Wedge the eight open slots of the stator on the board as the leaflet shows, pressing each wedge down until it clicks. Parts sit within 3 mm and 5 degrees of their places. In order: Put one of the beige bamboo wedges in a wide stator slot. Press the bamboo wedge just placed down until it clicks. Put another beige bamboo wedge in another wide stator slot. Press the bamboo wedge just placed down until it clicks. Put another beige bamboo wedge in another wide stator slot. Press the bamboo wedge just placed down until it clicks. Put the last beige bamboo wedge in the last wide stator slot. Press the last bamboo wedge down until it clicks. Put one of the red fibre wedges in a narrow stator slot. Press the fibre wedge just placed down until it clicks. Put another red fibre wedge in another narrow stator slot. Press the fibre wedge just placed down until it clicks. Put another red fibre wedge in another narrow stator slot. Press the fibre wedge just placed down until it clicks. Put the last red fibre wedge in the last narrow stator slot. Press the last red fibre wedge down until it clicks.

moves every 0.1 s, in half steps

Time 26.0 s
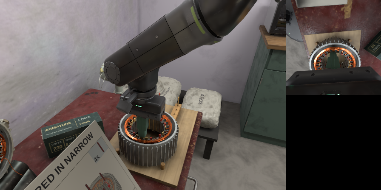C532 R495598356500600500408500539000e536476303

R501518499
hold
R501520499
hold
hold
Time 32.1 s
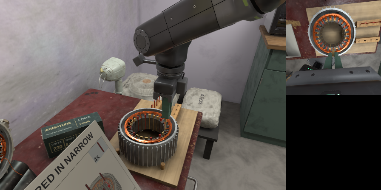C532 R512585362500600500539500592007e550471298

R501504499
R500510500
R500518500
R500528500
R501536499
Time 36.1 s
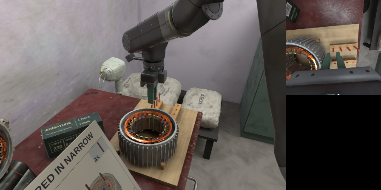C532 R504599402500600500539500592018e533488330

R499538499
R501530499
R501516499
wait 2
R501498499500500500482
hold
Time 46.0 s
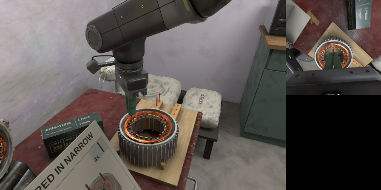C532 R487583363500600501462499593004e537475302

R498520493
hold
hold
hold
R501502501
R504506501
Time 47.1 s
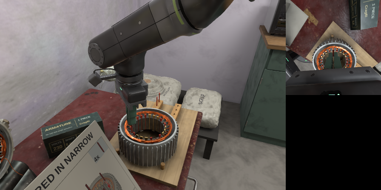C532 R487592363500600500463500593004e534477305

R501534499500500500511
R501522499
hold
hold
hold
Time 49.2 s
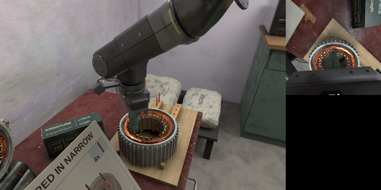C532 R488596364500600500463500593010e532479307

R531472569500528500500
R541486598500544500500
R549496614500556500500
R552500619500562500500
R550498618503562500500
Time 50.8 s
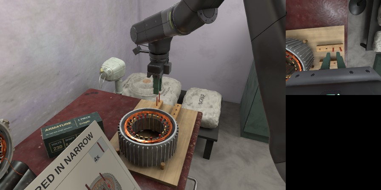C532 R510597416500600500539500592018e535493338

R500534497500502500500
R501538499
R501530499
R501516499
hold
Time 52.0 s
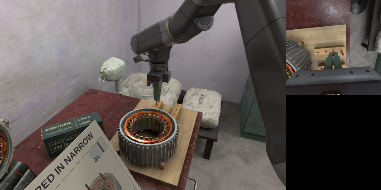C532 R510605415500600500540500592005e533496341

hold
hold
R500476500
R500450500
R500422497501506501500
R500408492500514500500
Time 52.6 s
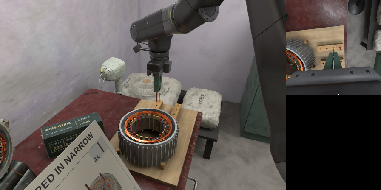C532 R510592415500600500543500590004e535492337

R498412468500524500500
R495428439500532500500
R491458405500538500500
R489486384500544500500
R489498376500546500500
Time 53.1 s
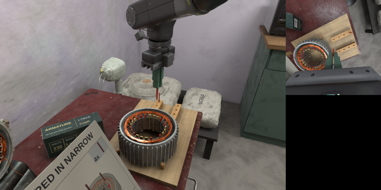C532 R508580393500600501571499570004e540480319

R489500376497546500500
R489500376497546500500
R491500377500542500500
R492504387500532500500
R491508405499520501500
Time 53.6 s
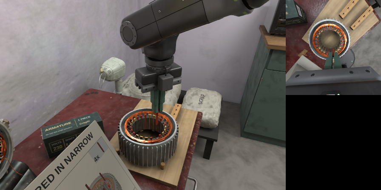C532 R505581360500600501592499540004e548472297

R495520442499510501500
R498526476
R500518494
hold
hold
hold
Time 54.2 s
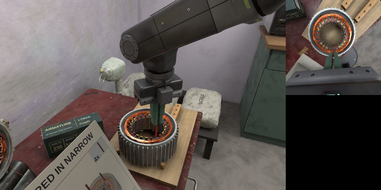C532 R504585355500600501593500537004e549471295

R500500500
hold
R500500503
hold
R500500500
hold
R501500499
R501500499
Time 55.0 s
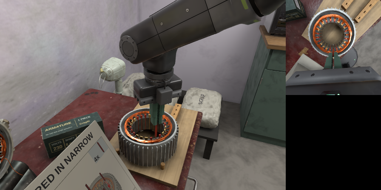C532 R504585355500600501593500537004e548471295

R501502496
R501508496
R501514499
R501522499
R501532499
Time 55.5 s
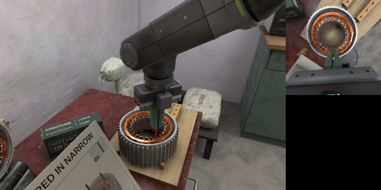C532 R504589355500600501593500537004e547472296

R501538499
R501538499
R501528499500500500511
R501514499
hold
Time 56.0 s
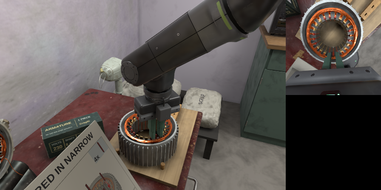C532 R504597355500600501593500537013e542474300

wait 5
R501498499
hold
hold
R500498503500500500485
R497498506
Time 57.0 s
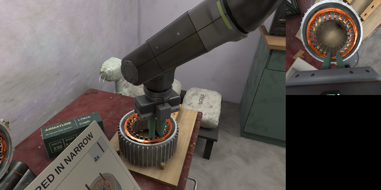C532 R504597355500600501593500537015e542474300

R496498507
R497498509
R499500504
R500504500
R501508499
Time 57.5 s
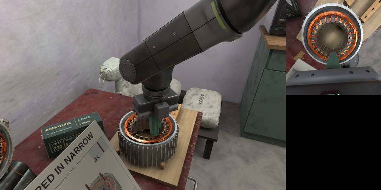C532 R503597356500600501593500537000e541474301

R501512499
R501514499
R501520499
hold
hold
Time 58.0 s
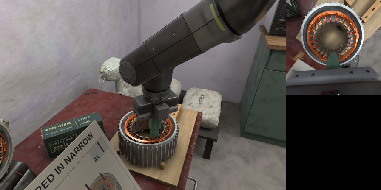C532 R503598356500600501593500537000e540474302

R504498499500500500518
R504478504
R506468534500492500500
R511472566500480500500
R514486597500468500500
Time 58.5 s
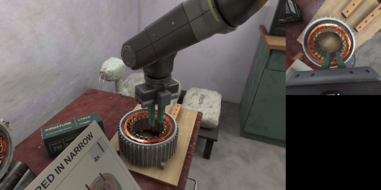C532 R505593364500600500590500544018e542475304

R518494614500458500500
R519498621500452500500
R519498621500448500500
R519500621501448499500
R519500621501452499500
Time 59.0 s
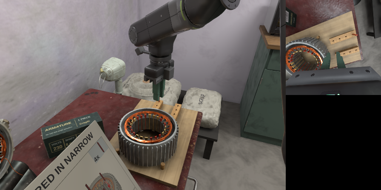C532 R510592401500600499557500582018e538484325

R518502617503458500500
R517506609501466501500
R513518576500480500500
R506526542
R502516516503500500500
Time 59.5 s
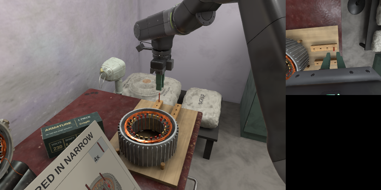C532 R513597422500600499539501592018e536496342

hold
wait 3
R501500499
hold
R500500497
hold
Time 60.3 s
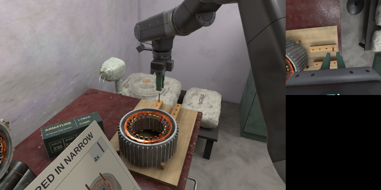C532 R513597422500600500540500592018e536496343

hold
hold
R501516499
R501532499
R499536499
R499530499
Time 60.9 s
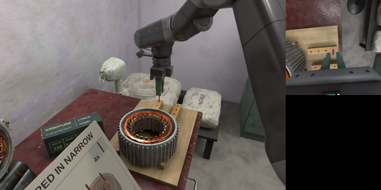C532 R513604422500600500540500592018e534498345

R500516497
R501504499
hold
R501498499500500500482
hold
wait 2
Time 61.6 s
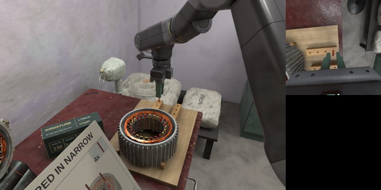C532 R513605422500600500540500592012e534499345

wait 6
R500498497
hold
hold
hold
R500474497
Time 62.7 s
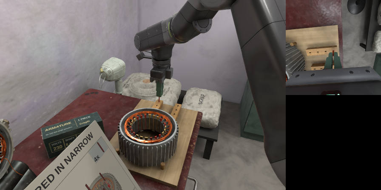C532 R513605422500600500540500592004e534499345

R500448497500498500500
R500420497500490500500
R500404492500482500500
R499410463500470500500
R499432429500458500500
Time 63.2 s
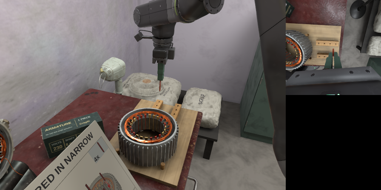C532 R513583417500600500522500598004e538491336

R498462398500450500500
R496488380500444500500
R496500371499444499500
R496500371499448499500
R498502381500458500500
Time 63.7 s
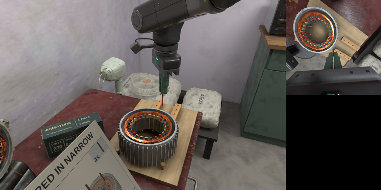C532 R512580384500600501472499596004e544477312

R500508400500472500500
R499518438497486500500
R500526475
R501520493
hold
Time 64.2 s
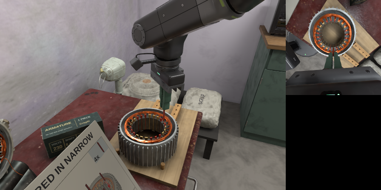C532 R512585372500600500463500593004e546474305

hold
hold
R500502500
R501506501
R501512501
R501516499
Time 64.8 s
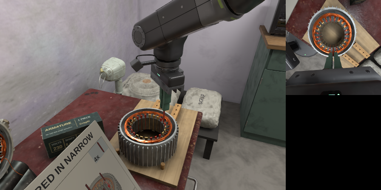C532 R512587373500600500463500593004e546474306

R501526499
R501536499
R500538500
R501534499500500500511
R501520499
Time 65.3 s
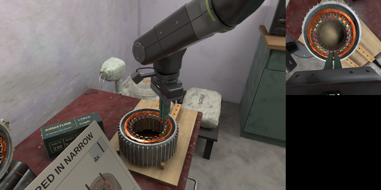C532 R512596373500600500463500593004e542476310

R501506499
hold
hold
hold
R497498497501500501485
R494498497
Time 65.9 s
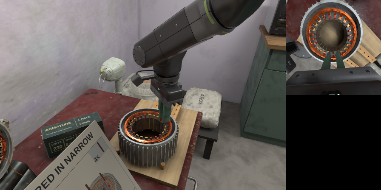C532 R512597373500600500463500593015e542476310

R494498494
R496498496
R497500497
R500502497
R501508499
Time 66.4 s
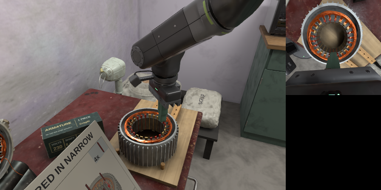C532 R510597372500600500463500593000e541476310

R501512499
R501514499
R501518499
R501518499
R500518497499500499500
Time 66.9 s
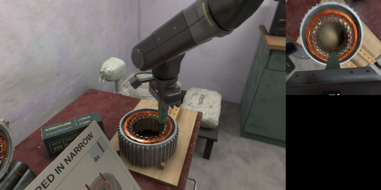C532 R510598372499600501463499593000e541477311

hold
R501518499
R501514499499500501540
R501490499499500501540
R501456499499500499540
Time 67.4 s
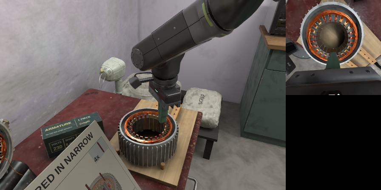C532 R510598372500600500463500593000e541477310

R501412499500500500540
R500388497500500500540
R501404499500500500540
R501434499500500500540
R501466499500500500540
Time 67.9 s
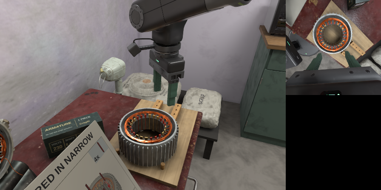C532 R510574372500600500463500593082e550472300

R500488500500500500528
R500498500
hold
hold
hold
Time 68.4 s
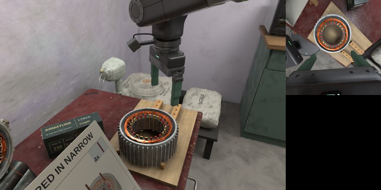C532 R510573372500600500463500593110e550472299

hold
hold
hold
hold
hold
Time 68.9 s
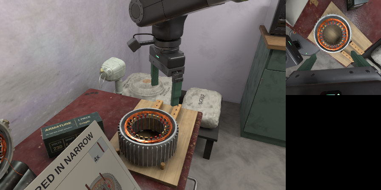C532 R510573372500600500463500593110e550472299

done
